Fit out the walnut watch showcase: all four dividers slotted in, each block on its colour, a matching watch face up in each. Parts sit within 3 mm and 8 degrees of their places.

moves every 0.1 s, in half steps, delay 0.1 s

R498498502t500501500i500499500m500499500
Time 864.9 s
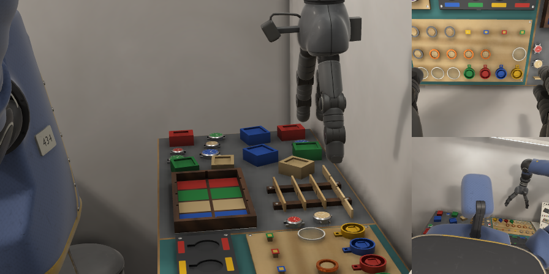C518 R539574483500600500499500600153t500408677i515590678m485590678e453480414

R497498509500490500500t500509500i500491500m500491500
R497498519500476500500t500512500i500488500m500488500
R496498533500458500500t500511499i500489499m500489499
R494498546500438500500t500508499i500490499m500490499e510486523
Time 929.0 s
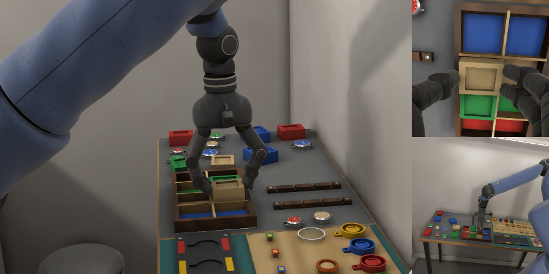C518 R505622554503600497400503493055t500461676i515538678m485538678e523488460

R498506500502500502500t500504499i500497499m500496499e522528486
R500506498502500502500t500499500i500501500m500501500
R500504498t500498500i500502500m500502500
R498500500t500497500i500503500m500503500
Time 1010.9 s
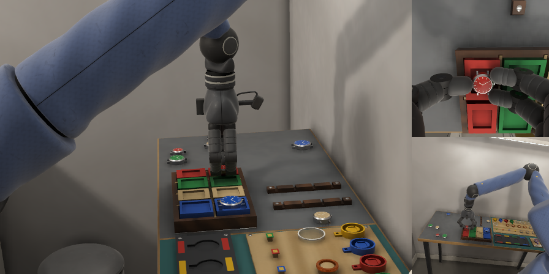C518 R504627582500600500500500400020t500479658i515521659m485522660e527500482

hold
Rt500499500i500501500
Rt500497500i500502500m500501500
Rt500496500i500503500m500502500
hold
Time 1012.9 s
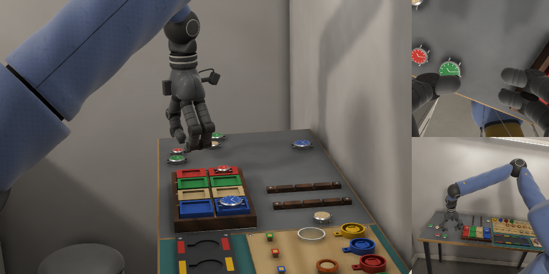C518 R483623611500600499548499412048t500464659i515534660m485535660e509494512

R472536535502482500500e489524542
R488530514502492500500e502522522
R496516503e507516507
Re506508501
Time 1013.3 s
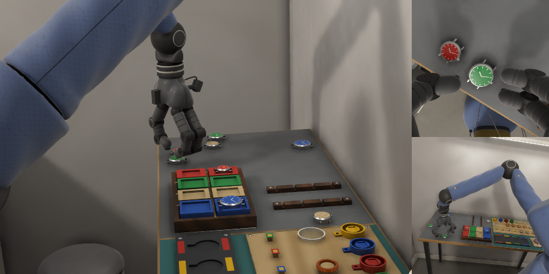C518 R477630620501600499560499420048t500464659i515534660m485535660e505498523

hold
hold
R498510500
R500518500
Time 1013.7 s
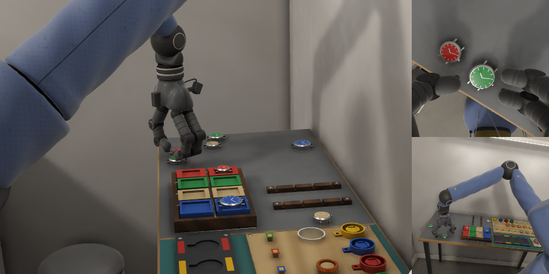C518 R477631620500600500560500420048t500464659i515534660m485535660e506499523

R500520500
R498514500t500504500i500496500m500496500
R496510499t500509500i500495500m500495500
R496504499i500495500
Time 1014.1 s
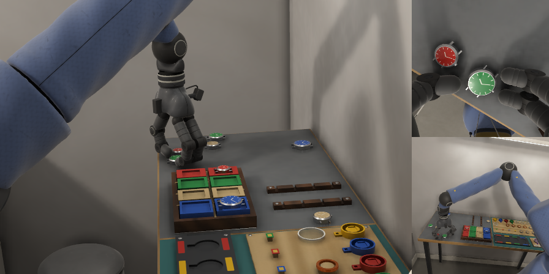C518 R477635620500600500560500420047t500465659i515534660m485534660e507501524

R498500500i500495500m500495500
Rt500498500i500499500m500495500
Rt500498500m500500499
Rt500501499i500498499m500500499
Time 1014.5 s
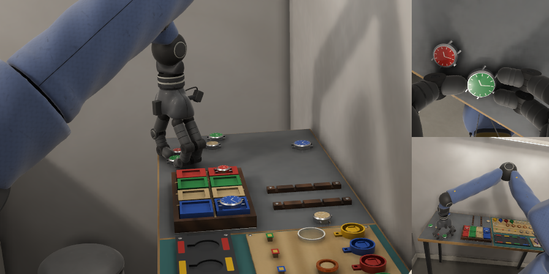C518 R477635620501600500560499420035t500471659i515530660m485528660e507502524

Rt500504498i500497499m500499499
Ri500496499
R498500498t500504498i500495499m500497499
R498500488t500503499
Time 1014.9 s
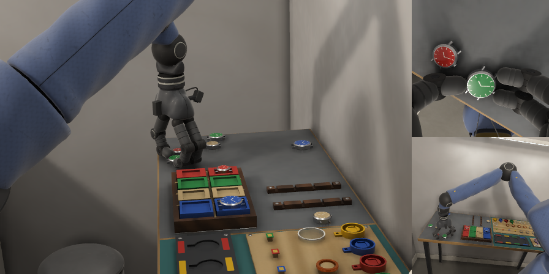C518 R477636620501600500560499420034t500472658i515529660m485527659e507502525

R500498478
R501498469t500503500m500499500
R500498467m500499500
R499498474t500503499i500497499m500498500
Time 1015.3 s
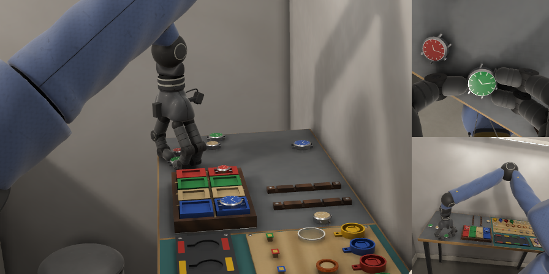C518 R478636615501600500560500420031t500473658i515527659m485525658e509501521

R499498480m500499500
Rt500501500i500499500
Rt500499500i500501500m500502500
Rt500497500i500502500m500503500
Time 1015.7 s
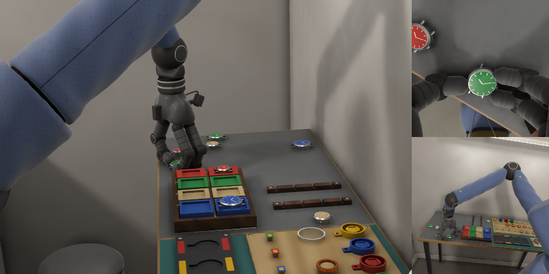C518 R478636611501600500560500420030t500474658i515527659m485524659e511500518

Rt500496500i500503500m500504500
Rt500495500i500504500m500505500
Rt500494501i500507502m500507501
Ri500507502
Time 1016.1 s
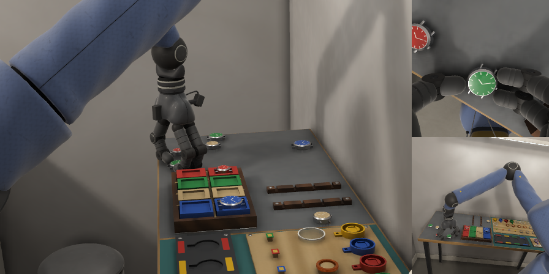C518 R478636611501600500560500420037t500469658i515530659m485528659e511500518

Rt500497500i500507503m500504501
R498500498t500498500i500506503
Ri500506503
hold
R498502500500500502500i500506503
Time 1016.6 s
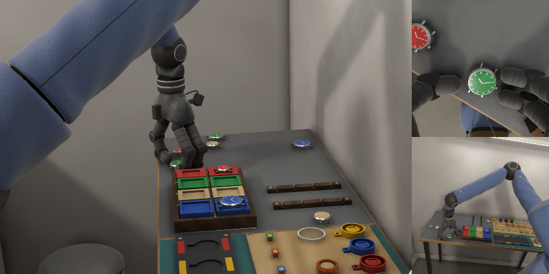C518 R478635611501600500560499420047t500464659i515534660m485534660e511500518

hold
R500502498i500506503
R500498498
R500478498
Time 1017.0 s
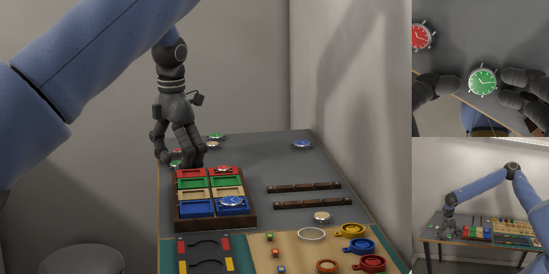C518 R478635611500600500560500420048t500464659i515536661m485534660e511500518

R498460500500506500500t500503500i500499500m500498500e492480487
R498462502500530500500t500501500m500499500e498488490
R498476502500552500500t500503500i500494498m500498500e510508496
R500498502500548500500i500499500m500500501
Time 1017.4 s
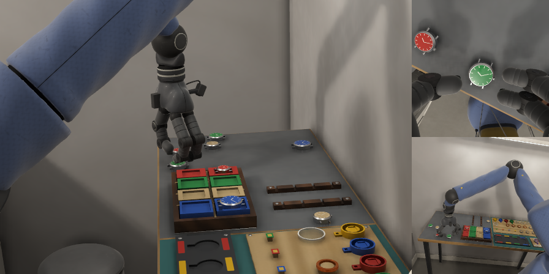C518 R478629611500600500547500412046t500466659i515536662m485533660e510497516

R500512502500530500500t500503499i500498499m500498500
R498510502500514500500t500501500i500497499m500499500
R498502500t500499500
hold
